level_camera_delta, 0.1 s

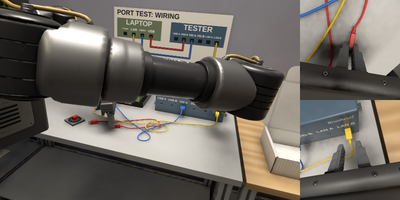R 304 394 782, 17 79 58, 96 0 -28, 24. L -125 460 744, 10 99 1, 7 0 -100, 8. Base. Camera 476, 2 42 91, 100 -6 0

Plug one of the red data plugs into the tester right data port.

R478497503494494505504 L500482500500500500492 B500500500
